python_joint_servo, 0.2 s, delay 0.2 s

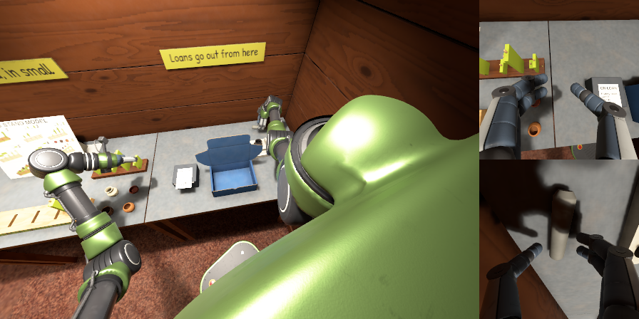R joints 46 47 39 20 -49 167, 611 -689 837, 13 17 -98, -80 60 0, 52, tips 0 -35 146, 12 34 147, -12 35 147. L joints -3 35 90 58 -110 68, 692 49 1041, 48 -39 -79, -64 -77 -1, 35, tips 0 27 145, 12 -26 147, -12 -26 147. Torso joints 604. Base. Head -41 55. Camera 89 -50 1598, 43 -38 -82, -66 -75 0
right.servo_j([0.805, 0.825, 0.679, 0.352, -0.851, 2.919])
right.gripper.move(0.052)
right.move_thumb(0.000, -0.035, 0.146)
right.move_index(0.012, 0.034, 0.147)
right.move_middle(-0.012, 0.035, 0.147)
left.servo_j([-0.053, 0.603, 1.567, 1.007, -1.922, 1.179])
left.gripper.move(0.035)
left.move_thumb(0.000, 0.027, 0.145)
left.move_index(0.012, -0.026, 0.147)
left.move_middle(-0.012, -0.026, 0.147)
torso.move(0.604)
base.move(0.000, 0.000, 0.000)
head.move(-0.722, 0.962)

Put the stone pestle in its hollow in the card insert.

right.servo_j([0.805, 0.851, 0.575, 0.379, -0.776, 2.880])
right.gripper.move(0.038)
right.move_thumb(0.000, -0.027, 0.146)
right.move_index(0.012, 0.027, 0.147)
right.move_middle(-0.012, 0.026, 0.147)
